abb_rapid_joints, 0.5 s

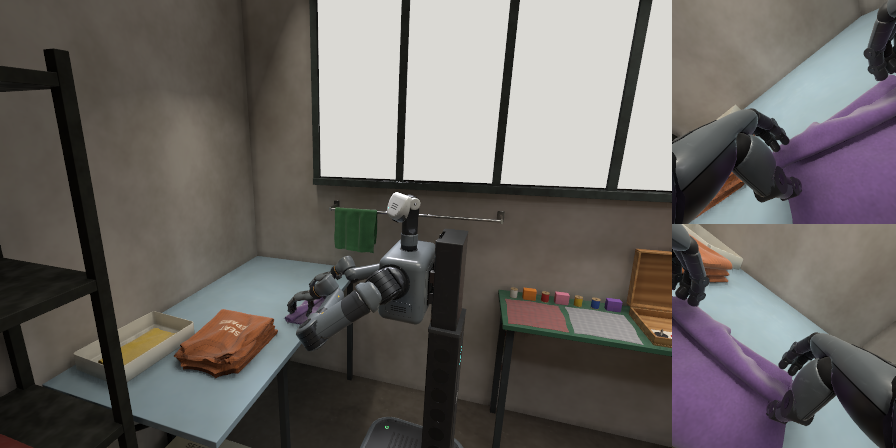R joints 12 60 -36 127 16 -57 60, 548 -196 852, 20 9 -98, 97 8 21, 50, tips 16 14 124, 27 80 124, 6 81 125, -16 80 121. L joints 45 37 -71 117 4 -87 90, 538 3 852, 22 -2 -98, -97 -8 -22, 51, tips 17 -13 124, 27 -81 125, 6 -81 125, -16 -81 121. Torso joints 599. Base. Camera -263 1351 1680, 40 -88 -26, -91 -42 -1
T_ROB_R: MoveAbsJ [11.6,60.2,-35.6,126.8,15.6,-57.1,59.8], vmax, fine, tool0;
T_ROB_R: g_MoveTo 50.3;
T_ROB_R: Set_thumb [16.5,13.6,123.6];
T_ROB_R: Set_index [26.6,80.1,124.3];
T_ROB_R: Set_middle [5.6,80.8,124.6];
T_ROB_R: Set_ring [-15.6,80.3,120.9];
T_ROB_L: MoveAbsJ [45.2,37.1,-70.8,116.6,4.3,-87.2,89.7], vmax, fine, tool0;
T_ROB_L: g_MoveTo 51.3;
T_ROB_L: Set_thumb [16.5,-12.8,123.5];
T_ROB_L: Set_index [26.6,-80.6,124.6];
T_ROB_L: Set_middle [5.6,-80.5,124.7];
T_ROB_L: Set_ring [-15.6,-80.8,121.2];
Set_torso [598.8];
Set_base [0.0,0.0,0.0];

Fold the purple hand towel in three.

T_ROB_R: MoveAbsJ [20.6,61.8,-37.6,125.9,31.8,-67.8,56.0], vmax, fine, tool0;
T_ROB_R: g_MoveTo 70.3;
T_ROB_R: Set_thumb [16.4,1.0,123.7];
T_ROB_R: Set_index [28.0,91.9,124.4];
T_ROB_R: Set_middle [5.6,92.7,124.6];
T_ROB_R: Set_ring [-17.0,92.2,120.9];
T_ROB_L: MoveAbsJ [46.3,35.4,-64.6,115.9,19.0,-90.9,84.4], vmax, fine, tool0;
T_ROB_L: g_MoveTo 71.6;
T_ROB_L: Set_thumb [16.5,-0.7,123.6];
T_ROB_L: Set_index [28.0,-92.6,124.7];
T_ROB_L: Set_middle [5.6,-93.0,124.7];
T_ROB_L: Set_ring [-17.0,-92.8,121.2];
